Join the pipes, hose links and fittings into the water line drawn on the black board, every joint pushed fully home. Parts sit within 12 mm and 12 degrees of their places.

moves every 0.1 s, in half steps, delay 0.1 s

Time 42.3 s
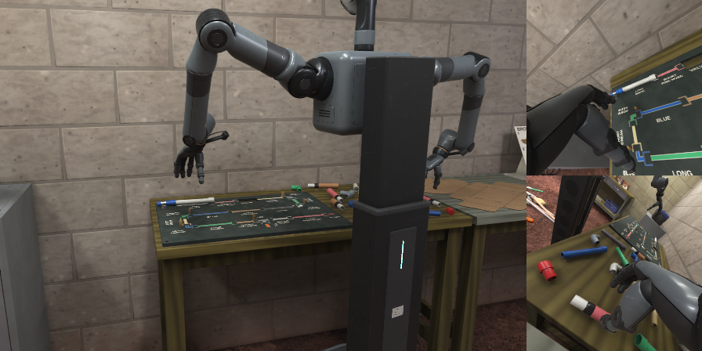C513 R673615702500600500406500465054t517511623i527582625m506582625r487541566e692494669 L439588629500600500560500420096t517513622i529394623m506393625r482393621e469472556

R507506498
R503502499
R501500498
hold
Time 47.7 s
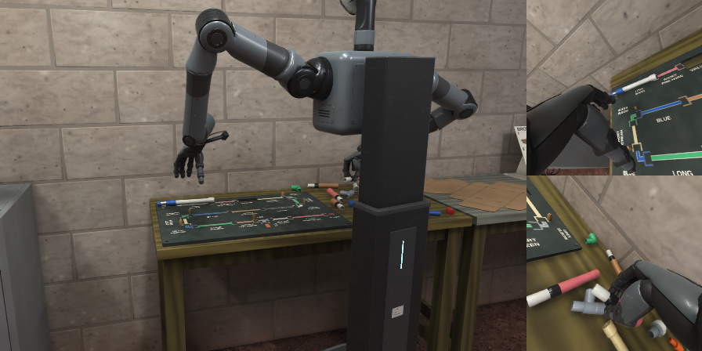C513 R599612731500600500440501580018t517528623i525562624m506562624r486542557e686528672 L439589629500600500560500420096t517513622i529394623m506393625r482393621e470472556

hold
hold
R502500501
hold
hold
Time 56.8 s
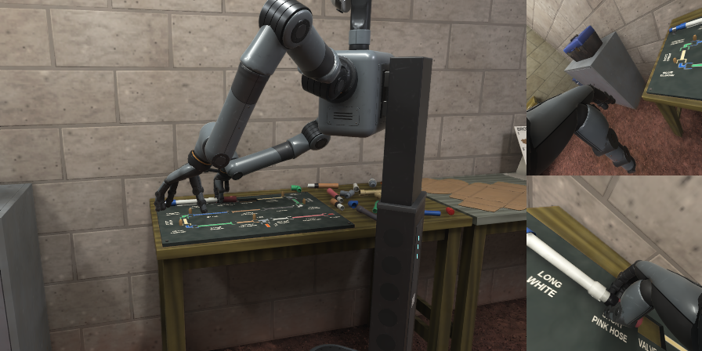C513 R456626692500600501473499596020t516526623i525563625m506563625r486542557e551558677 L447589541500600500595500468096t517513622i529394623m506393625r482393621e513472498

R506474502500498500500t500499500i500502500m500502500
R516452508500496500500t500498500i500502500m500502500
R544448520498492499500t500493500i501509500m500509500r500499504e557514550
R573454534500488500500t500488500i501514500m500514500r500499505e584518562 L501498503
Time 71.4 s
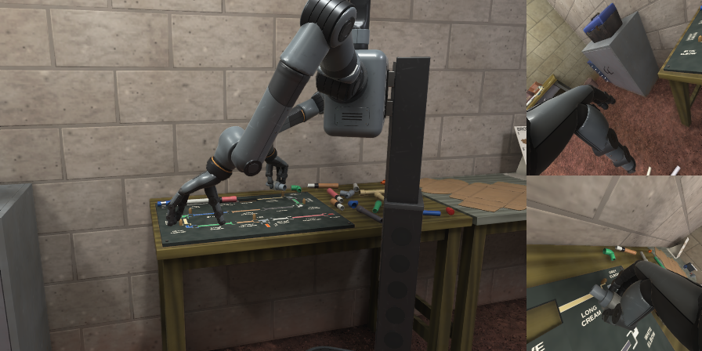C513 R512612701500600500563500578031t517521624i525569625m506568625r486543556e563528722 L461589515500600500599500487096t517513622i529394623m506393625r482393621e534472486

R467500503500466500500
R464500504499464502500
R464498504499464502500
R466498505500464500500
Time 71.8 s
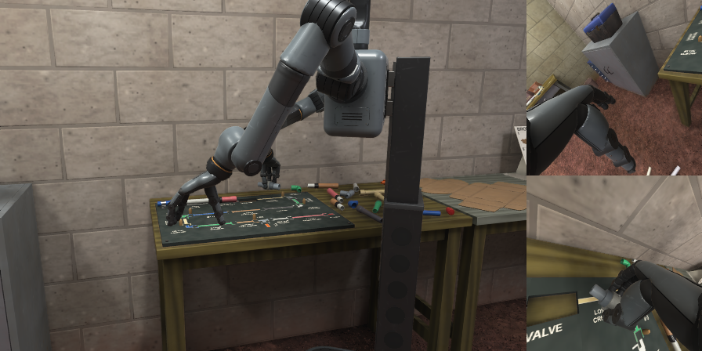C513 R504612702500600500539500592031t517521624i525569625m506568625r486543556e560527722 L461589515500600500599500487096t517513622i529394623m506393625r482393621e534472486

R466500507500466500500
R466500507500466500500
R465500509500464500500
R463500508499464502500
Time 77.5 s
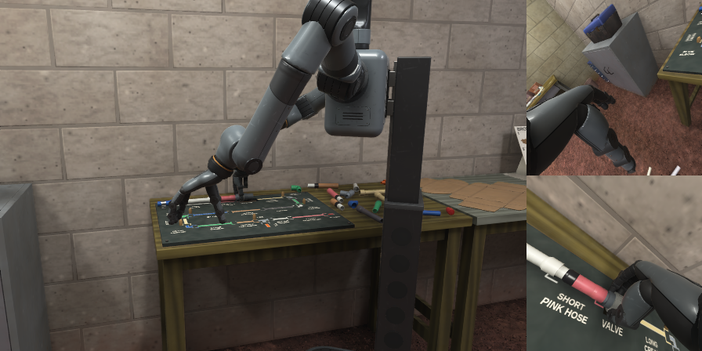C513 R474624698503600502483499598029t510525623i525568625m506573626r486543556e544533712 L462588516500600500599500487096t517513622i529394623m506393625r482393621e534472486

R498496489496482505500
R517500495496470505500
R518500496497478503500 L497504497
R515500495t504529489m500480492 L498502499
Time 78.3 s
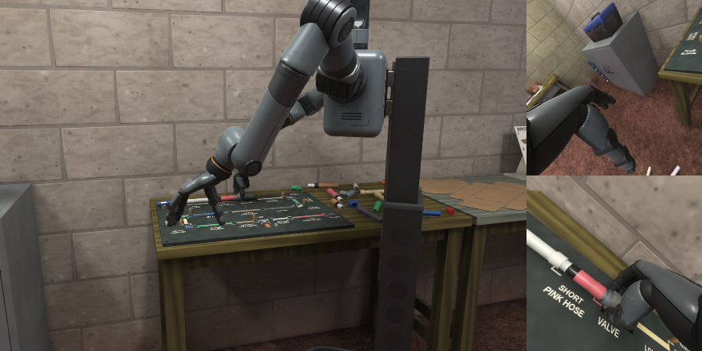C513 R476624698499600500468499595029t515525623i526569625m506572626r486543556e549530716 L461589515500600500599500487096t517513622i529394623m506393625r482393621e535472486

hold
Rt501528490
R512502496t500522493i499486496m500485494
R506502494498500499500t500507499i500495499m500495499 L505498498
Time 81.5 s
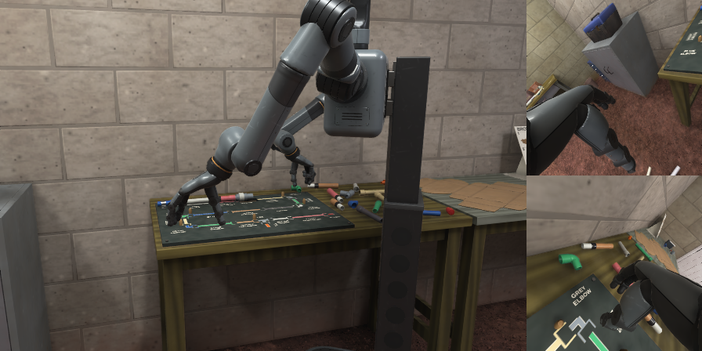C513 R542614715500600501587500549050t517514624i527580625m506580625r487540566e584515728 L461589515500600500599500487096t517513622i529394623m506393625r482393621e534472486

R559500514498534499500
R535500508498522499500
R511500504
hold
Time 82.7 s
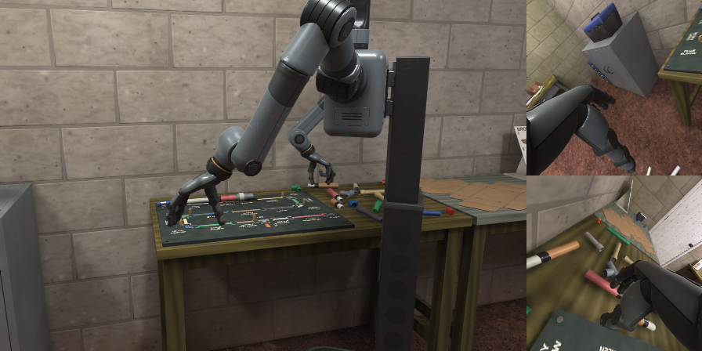C513 R563614720500600500600500509050t517514624i527580625m506580625r487540566e595503728 L461589515500600500599500487096t517513622i529394623m506393625r482393621e534472486

R562500516500538500500
R562500516500538500500
R562500516500536500500
R562498516498536499500
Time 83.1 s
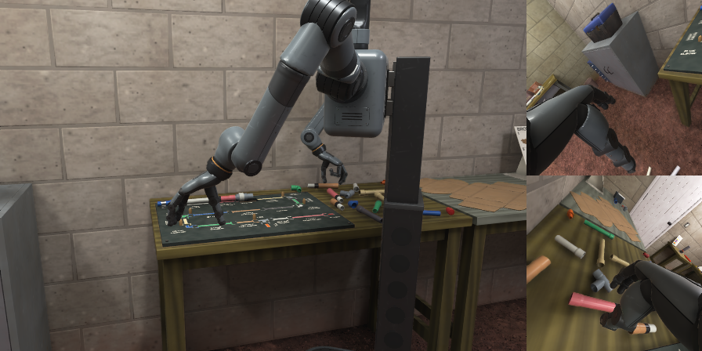C513 R577614724500600501598500480050t517514624i527580625m506580625r487540566e599495727 L461589515500600500599500487096t517513622i529394623m506393625r482393621e534472486

R562498518498536499500
R562500516500536500500
R563500514500536500500
R562500516500536500500
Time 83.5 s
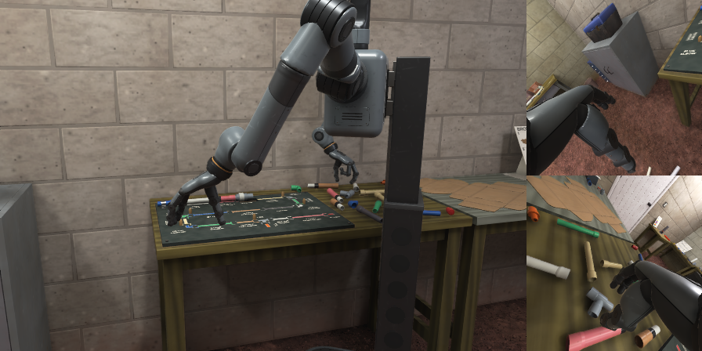C513 R591614728500600500589500454050t517514624i527580625m506580625r487540566e601488725 L461589515500600500599500487096t517513622i529394623m506393625r482393621e534472486

R564500516500538500500
R562498516500538500500
R562498516500536500500
R562500516500536500500
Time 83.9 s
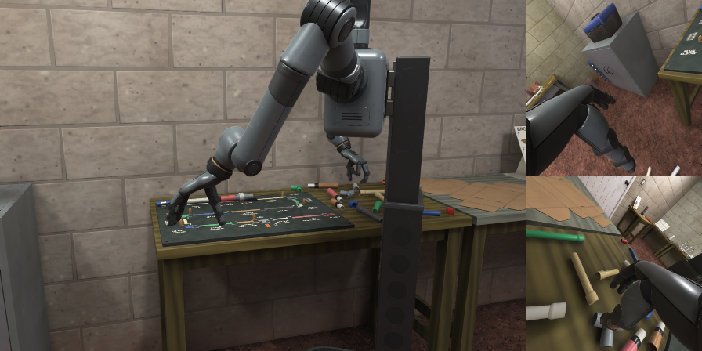C513 R605614732500600500572500430050t517514624i527580625m506580625r487540566e602485724 L461589515500600500599500487096t517513622i529394623m506393625r482393621e534472486

R562500516500536500500
R562500516499536502500
R560500515499536502500
R559500514500536500500
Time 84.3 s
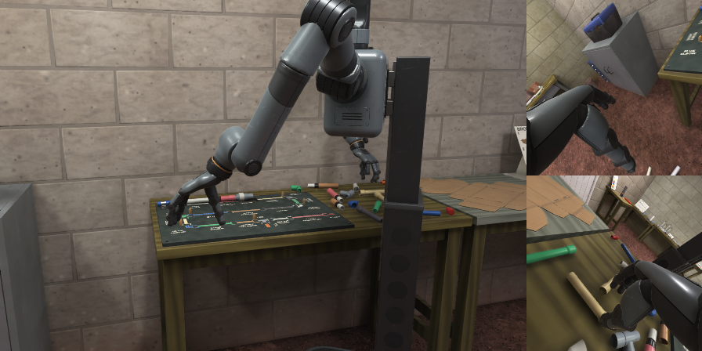C513 R619614736500600500550500413050t517514624i527580625m506580625r487540566e604486724 L461589515500600500599500487096t517513622i529394623m506393625r482393621e534472486

R555502513500534500500
R539510510500524500500
R525518507502514501500
R514516503503508499500
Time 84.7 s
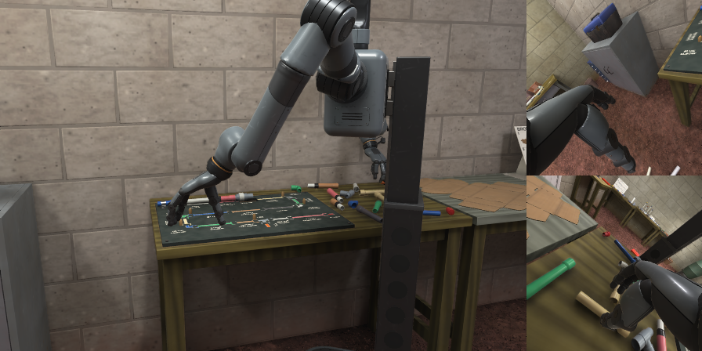C513 R630615739500600499528499404050t517514624i527580625m506580625r487540566e607490724 L461589515500600500599500487096t517513622i529394623m506393625r482393621e534472486

R508508501501504498500
R502504501500502500500
hold
R500500500
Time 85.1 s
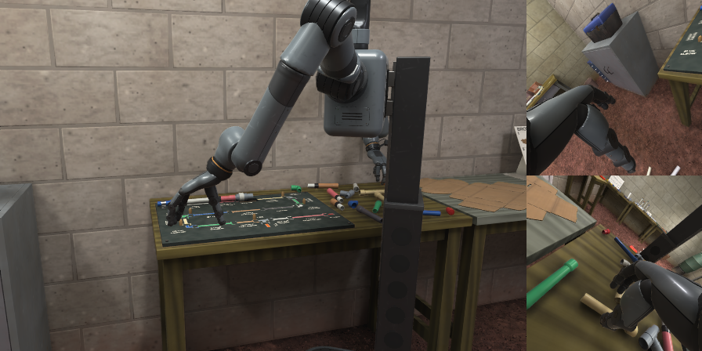C513 R632617739500600500523500403050t517514624i527580625m506580625r487540566e609493724 L461589515500600500599500487096t517513622i529394623m506393625r482393621e534472486

hold
hold
R500516500t500505500i500495500m500495500
R503532503
R503542503502500501500i500495500m500495500
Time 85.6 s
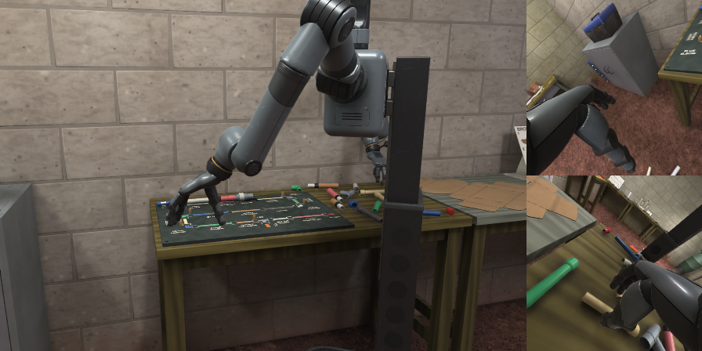C513 R632620739500600500523500403045t517516624i526578625m506578625r487540566e609494724 L461589515500600500599500487096t517513622i529394623m506393625r482393621e534472486

R502544501t500505500i500495500m500495500
R500538500i500495500m500495500
R500528500t500505500i500496500m500495500
R500518500t500505500i500496500m500495500
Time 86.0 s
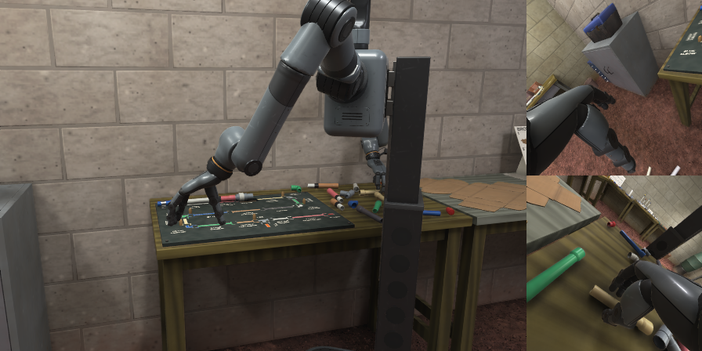C513 R633628740499600501523501403034t517521624i526572625m506571625r487540566e611503724 L461589515500600500599500487096t517513622i529394623m506393625r482393621e534472486

R500508500t500505500i500496500m500495500
Rt500505500i500496500m500495500
R501504498t500506499i500495500m500495500
Rt500506499i500495500m500495500
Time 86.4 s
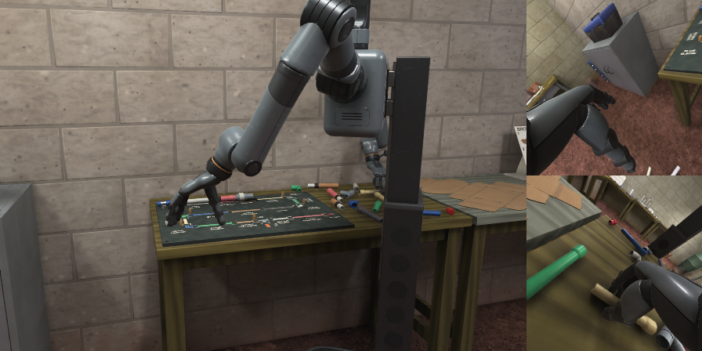C513 R632630740500600501523501403024t517525624i525567625m506565625r487540566e612505723 L461589515500600500599500487096t517513622i529394623m506393625r482393621e534472486

Rt500507499i500495500m500495500
Ri500495500m500495500
Rt500501500i500495500m500500499
Rt500502500i500499500m500498500
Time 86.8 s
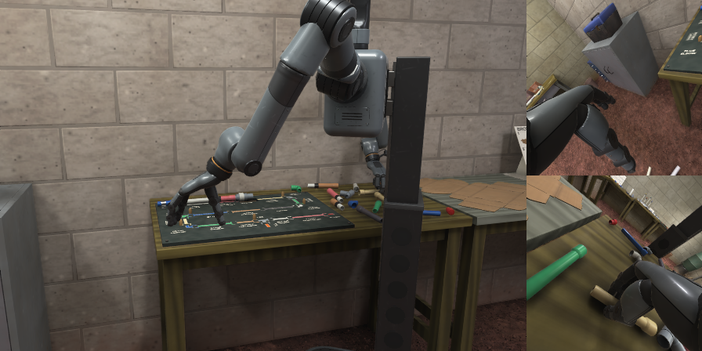C513 R633630740500600501523501403017t517527624i525561625m506561625r487540566e612505723 L461589515500600500599500487096t517513622i529394623m506393625r482393621e534472486

Rt501514496i500495498m500493497r500500499 L499498502
Rt503526491i499490496m500488495r500500497
Rt504535486i499485494m500485492
Rt504532487r500500497
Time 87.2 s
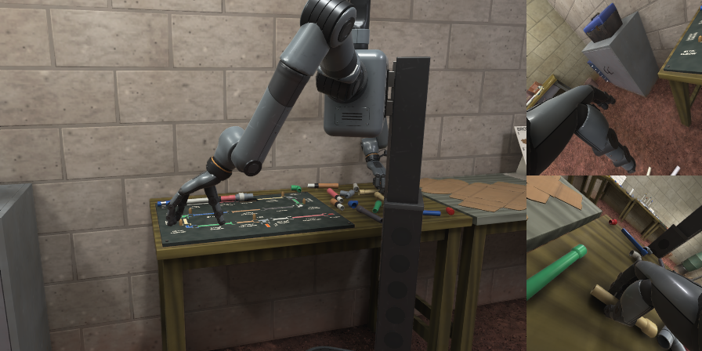C513 R633630740500600501523501403014t517530623i525560624m506560625r487540564e612505723 L461589516500600500599500487096t517513622i529394623m506393625r482393621e534472486

Ri499485494m500485492r500500497
R499498497m500485493r500500497
R497474497498498499500r500500497
R488448498500492500500 L501500498
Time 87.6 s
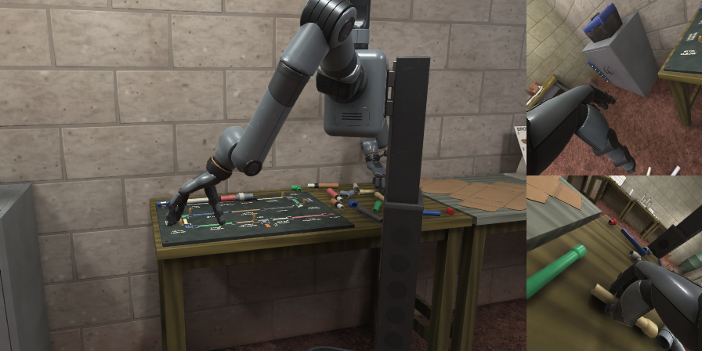C513 R632629739500600501523501403013t517530623i525560624m506560624r487540561e612505723 L461589516500600500599500487096t517513622i529394623m506393625r482393621e534472486

R472436494500480500500r500501497 L501500498
R457438489500470500500
R448454490500466500500
R448472490498464499500r500501499
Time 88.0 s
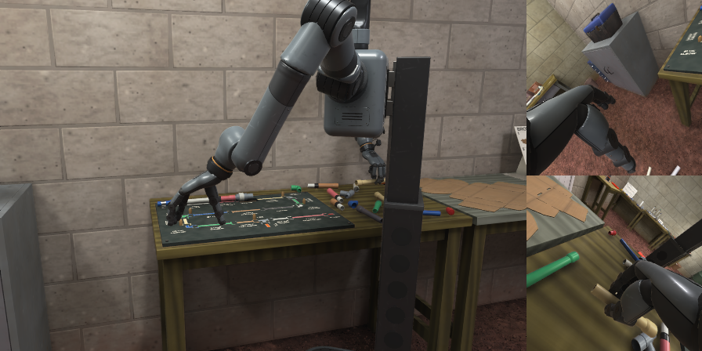C513 R626616738500600502540502408013t517530623i525560624m506560624r487541557e607491724 L461588515500600500599500487096t517513622i529394623m506393625r482393621e534472486

R448484490498464499500
R448490490498464499500
R448496490498464499500
R449498488500464500500
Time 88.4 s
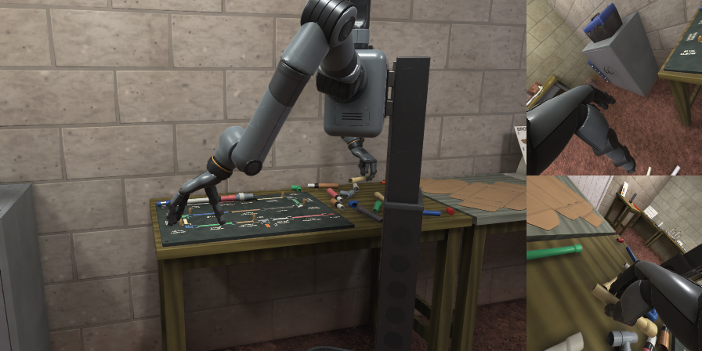C513 R614613736500600501564501423013t517530623i525560624m506560624r487542557e603484724 L461588515500600500599500487096t517513622i529394623m506393625r482393621e535472486

R449498488500464500500
R448500490498462499500
R448502490498462499500 L499500502
R446502490500464500500 L500500500
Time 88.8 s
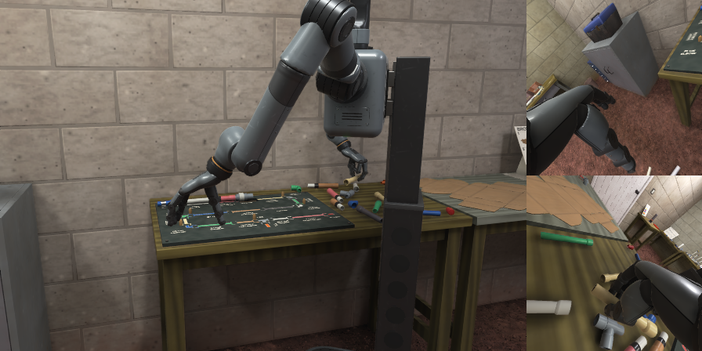C513 R602613733500600500583500445013t517530623i525560624m506560624r487542557e601484724 L461589515500600500599500487096t517513622i529394623m506393625r482393621e534472486

R448500490500464500500 L500500500
R446500490500464500500
R446500490500464500500
R446500490500462500500
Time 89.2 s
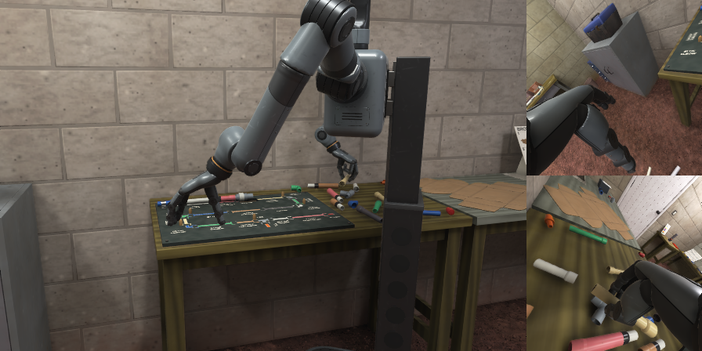C513 R590613731499600501595501470013t517530623i525560624m506560624r487542557e601486725 L461589515500600500599500487096t517513622i529394623m506393625r482393621e534472486

R449500488498462499500
R449500488498464499500
R448500490500464500500
R446500490500464500500
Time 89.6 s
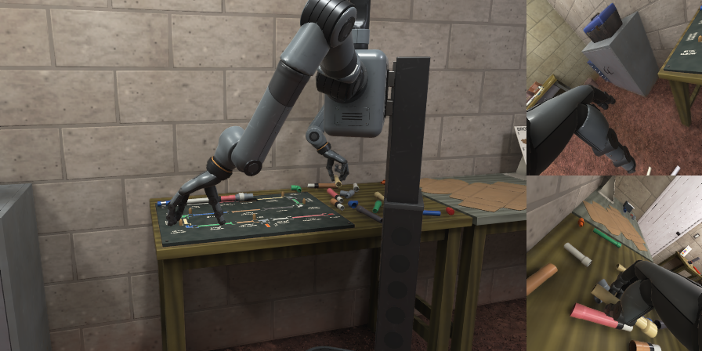C513 R579613728500600500600500498013t517530623i525560624m506560624r487542557e600491726 L461588515500600500599500487096t517513622i529394623m506393625r482393621e534472486

R447500488500464500500
R447502488500464500500
R447502488500462500500
R451500489500466500500
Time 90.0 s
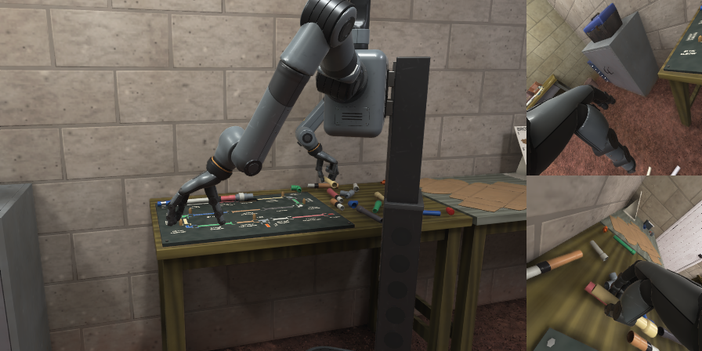C513 R567613725500600500597500526013t517530623i525560624m506560624r487542557e597498728 L461589515500600500599500487096t517513622i529394623m506393625r482393621e534472486

R470500494500480500500
hold
hold
hold
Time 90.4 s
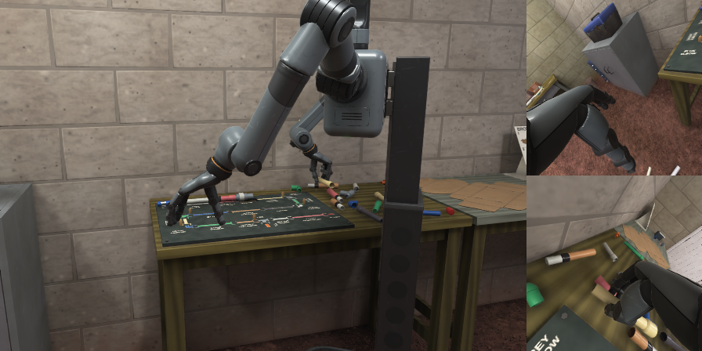C513 R562613724500600500592500538013t517530623i525560624m506560624r487542557e596502728 L461589515500600500599500487096t517513622i529394623m506393625r482393621e534472486

R478500496499484502500
R455500490500468500500
R445498489500462500500
R446500490500462500500
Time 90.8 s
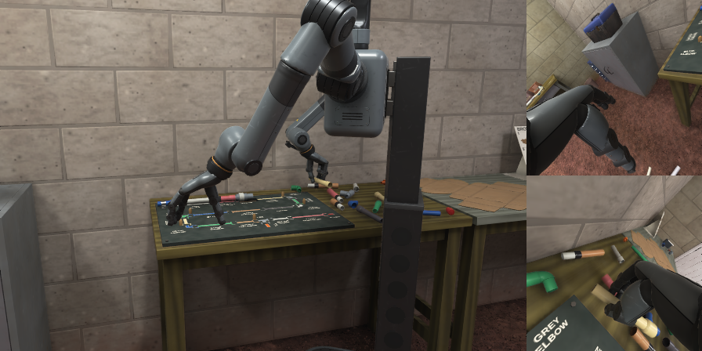C513 R556613723500600500585500552013t517530623i525560624m506560624r487542557e594505728 L461588515500600500599500487096t517513622i529394623m506393625r482393621e534472486

R447500488500462500500
R449500488500464500500
R448500490500464500500
R449500488500464500500
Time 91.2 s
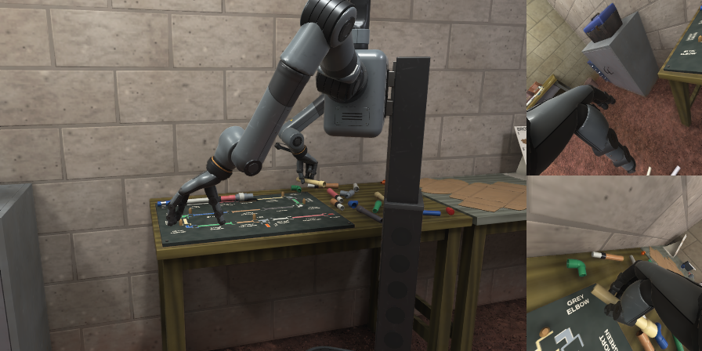C513 R544613720500600499567500574013t517530623i525560624m506560624r487542557e590510729 L461588515500600500599500487096t517513622i529394623m506393625r482393621e534472486

R447500488499464502500
R447500488499462502500
R449500488500462500500
R448500490500464500500
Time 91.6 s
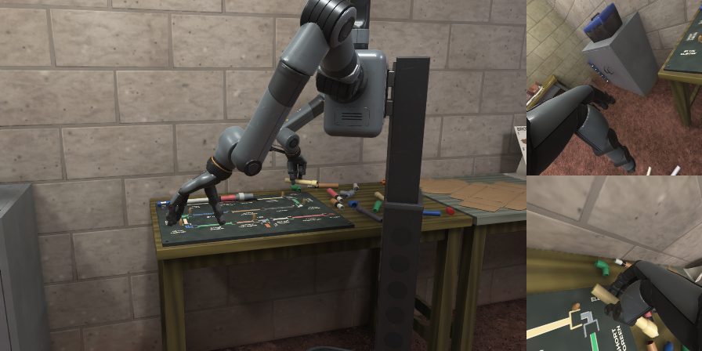C513 R532613718500600499543500590013t517530623i525560624m506560624r487542557e586514728 L461589515500600500599500487096t517513622i529394623m506393625r482393621e534472486

R446500490499464502500
R449500488500464500500
R449500488500464500500
R446500490499462502500
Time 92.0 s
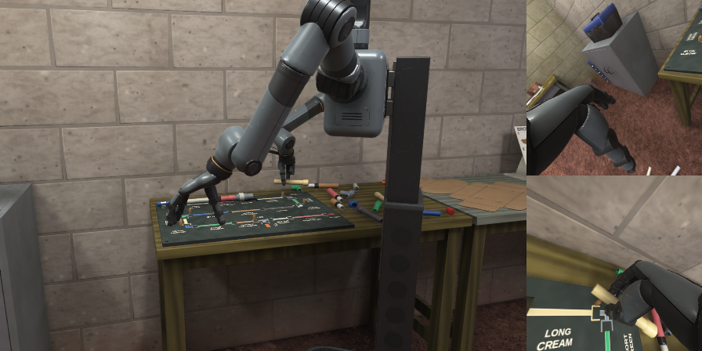C513 R521613715501600499516500599013t517530623i525560624m506560624r487542557e581517728 L461589515500600500599500487096t517513622i529394623m506393625r482393621e534472486

R449500488499462502500
R449500488500464500500
R451504489500466500500
R453510490499468502500
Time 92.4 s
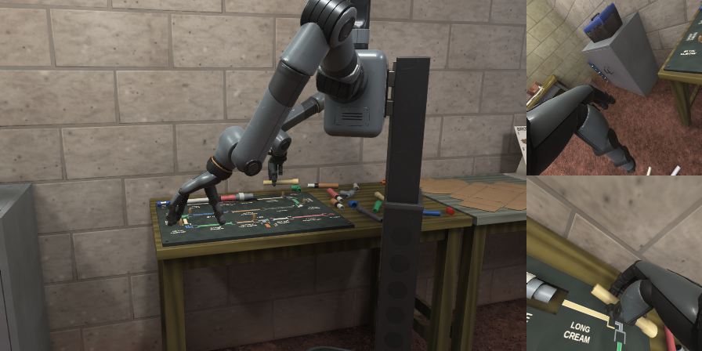C513 R509613713501600500488500599013t517530623i525560624m506560624r487542557e577518728 L461589515500600500599500487096t517513622i529394623m506393625r482393621e534472486

R466520494500476500500
R480526497500486500500
R492522497499492502500
R498512499
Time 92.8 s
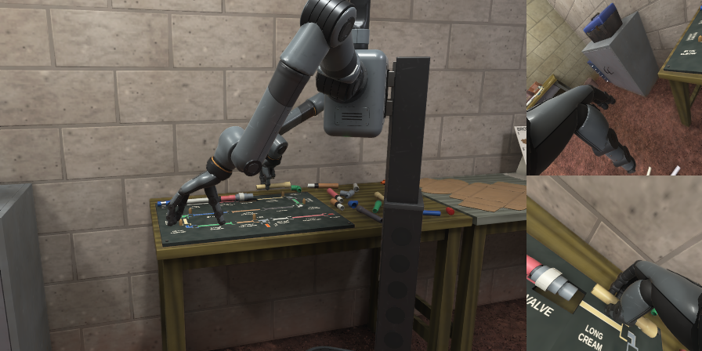C513 R502617711501600500472500596013t517530623i525560624m506560624r487542557e574521727 L461589515500600500599500487096t517513622i529394623m506393625r482393621e534472486

hold
R500500500
hold
R498500499
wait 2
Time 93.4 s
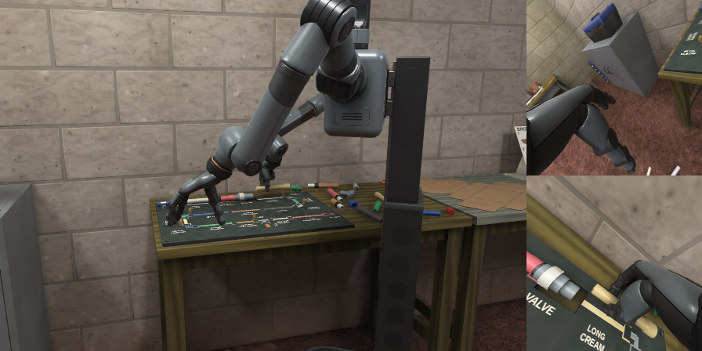C513 R502618711500600499471500596013t517530623i525560624m506560624r487542557e574522727 L461589515500600500599500487096t517513622i529394623m506393625r482393621e534472486

R495516483501498503500
R489532471501496504500
R490534475
R494526487499500502500i499484494r500501500
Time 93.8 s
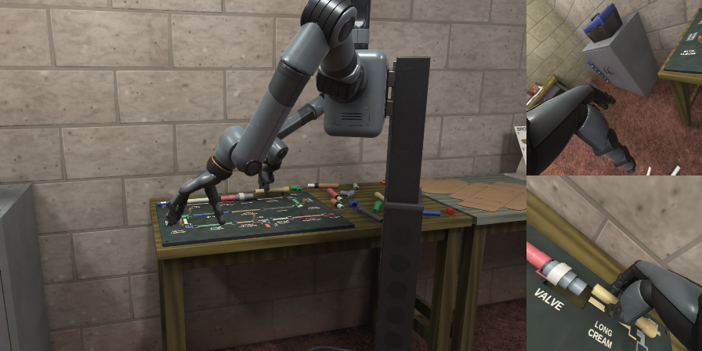C513 R501622708498600500470500595013t517530623i525560624m506560624r487542557e572525725 L461588515500600500599500487096t517513622i529394623m506393625r482393621e534472486

R499518496
R501510498
R502504501
hold
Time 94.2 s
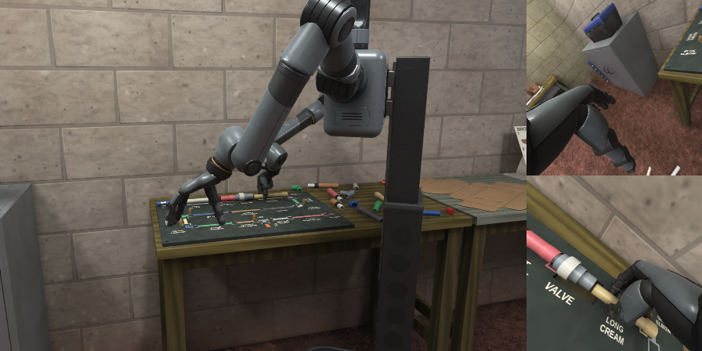C513 R500626706497600499470500595013t517531623i525560624m506560624r486543557e571529724 L461589515500600500599500487096t517513622i529394623m506393625r482393621e534472486

hold
R499496502
R497492501499500502500
R492494499
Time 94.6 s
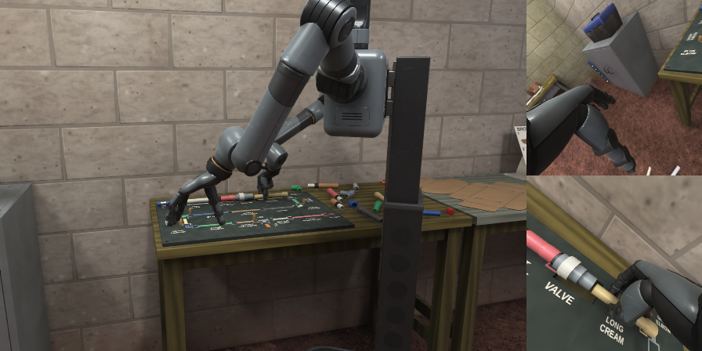C513 R500626706498600499470500595013t517531623i525560624m506560624r486543557e571528724 L461589515500600500599500487096t517513622i529394623m506393625r482393621e534472486

R490498499
R485498495
R483498494
R489500496
